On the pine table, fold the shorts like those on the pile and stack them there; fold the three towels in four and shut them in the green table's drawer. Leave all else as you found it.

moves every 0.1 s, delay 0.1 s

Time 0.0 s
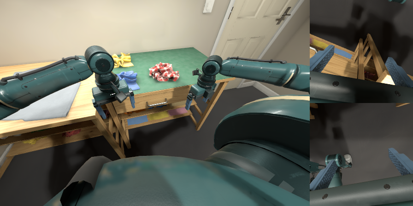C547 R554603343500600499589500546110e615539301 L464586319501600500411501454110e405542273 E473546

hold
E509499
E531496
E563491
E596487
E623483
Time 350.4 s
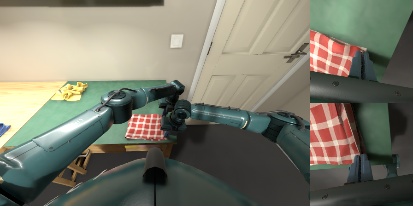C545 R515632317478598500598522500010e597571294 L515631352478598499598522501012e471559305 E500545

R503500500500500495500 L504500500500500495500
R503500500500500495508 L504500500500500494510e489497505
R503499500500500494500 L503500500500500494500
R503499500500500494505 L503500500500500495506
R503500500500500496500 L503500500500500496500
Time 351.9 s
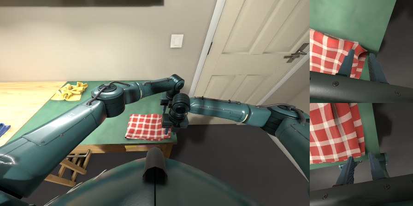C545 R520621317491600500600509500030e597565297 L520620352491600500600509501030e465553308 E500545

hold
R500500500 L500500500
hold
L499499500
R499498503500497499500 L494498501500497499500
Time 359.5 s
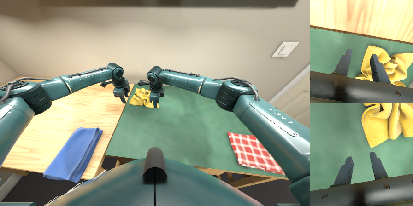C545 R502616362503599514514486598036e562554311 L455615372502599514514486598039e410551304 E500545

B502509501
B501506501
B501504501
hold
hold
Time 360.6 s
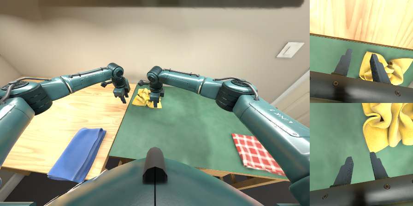C545 R502617363502599514514486598036e561554311 L456616373502599514514486598039e412551305 E500545

R506508509 L509508509
R505510510499500501500 L510510509499500501500
R505511510498500501497 L510511509499500501500
R505512508 L509512508
R504513507499500500500 L508513508499500500497
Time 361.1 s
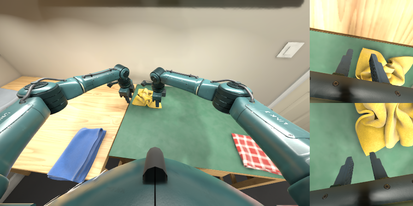C545 R505622368502599511514489598033e558557311 L461621377502599511514489598036e422554308 E500545

R504515506499500500500 L507514507
R503516505499500500500 L506515505499501500500
R503516504 L504516504
R502515503 L503516504
R501512502 L501512502
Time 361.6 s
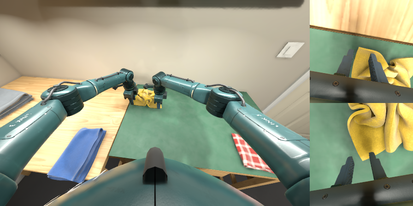C545 R507630371501600509514491599033e554561309 L464629380502600509515491598033e432559309 E500545

R501508501 L500507501
L500503501
R500501500
hold
hold
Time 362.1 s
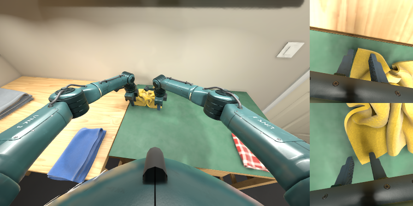C545 R507633371502600509514490598033e553562309 L465632381502600510515490598033e433560309 E500545

hold
R500501500 L500502500
R500502500 L500503500
R500503500 L500504500
R500503501 L500503501
R500503501 L500504501
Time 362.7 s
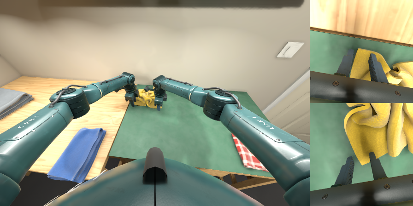C545 R507634371502600509514490598033e552562309 L465633381502600510515490598033e434561309 E500545

R500504500
L500504500
R500504500
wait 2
R500504501500500500493 L500504501500500500493
R500504501501500500500 L500505501501500500500
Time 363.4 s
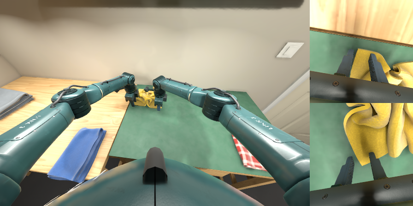C545 R507634372502600509514491599032e552563309 L465633382502600510515490598028e435561310 E500545

R500504502502500500488 L500504502502500500492
R501504503503500499500 L500504502503499500500
R501503503503500499490 L500504503504499500490
R501504503504500500490 L500505503504500499490
R501504503505500500495 L500505503505500499493
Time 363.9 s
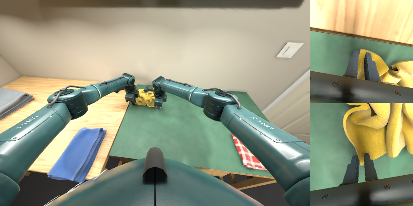C545 R507634372502599515514485598012e554563309 L465633382502599515514485598013e431561309 E500545

R501504503505500499500 L500504503505500499493
R501504503504500499500 L500504502504500500500
R501503503 L500505502502500500500
hold
L500504502
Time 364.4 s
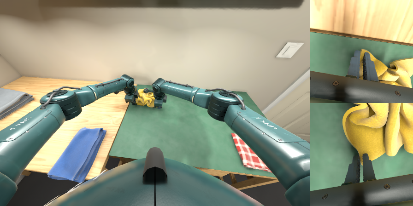C545 R507634373503598520514480597008e557563309 L465633383503598520514480597008e427561308 E500545

hold
hold
R501504502
hold
L501503502
R501503502
L500505500
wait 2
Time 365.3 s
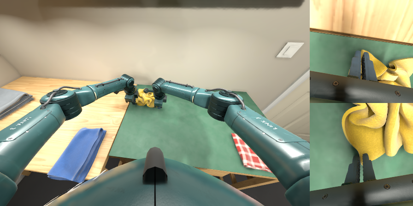C545 R507634373503598520514480597008e557563309 L465633383503598521514479597005e427561308 E500545

hold
R501504502 L500505500
hold
R501503502
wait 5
R501504502
hold
hold
R501503501
hold
hold
R501504502
hold
hold
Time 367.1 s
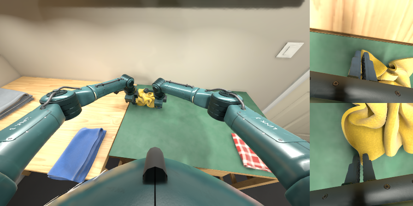C545 R507634373503598520514479597008e556563309 L465633383503598521514479597005e427561308 E500545

R501503501
hold
hold
R501504502
hold
hold
R501503501
hold
R501504502
hold
hold
R501503501
hold
R501504502
hold
hold
R501503501
hold
R501504502
hold
hold
R501503501
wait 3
R501502502 L500503500
R501500502 L500501500
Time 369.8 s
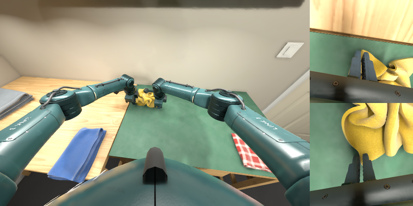C545 R507634373503598520514479597008e557563309 L465633383503598521514479597005e427561308 E500545

R501497502 L500499501
R500494502 L500495501
R500493501500501500495 L500493501
R500492501 L500492501
R500492501 L500492500
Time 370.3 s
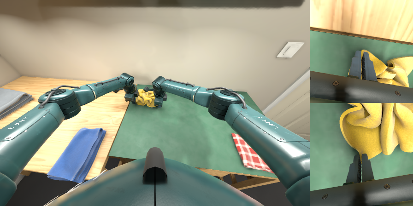C545 R508632373503598520515480597002e557561309 L465630383503598520514479597005e426560308 E500545

R500492501 L500492500
R500492501 L500492501
R500493501 L500493501
R500495501 L500495500
R500496501 L500497500
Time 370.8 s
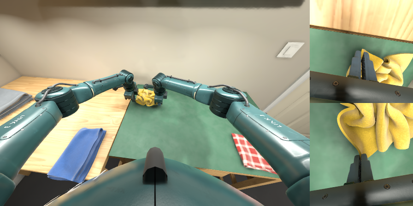C545 R508627373503598520515480597002e558560310 L465626383503598520514479597005e425558308 E500545

L500498500
hold
hold
hold
R502494501501499500500 L498495500501500500500
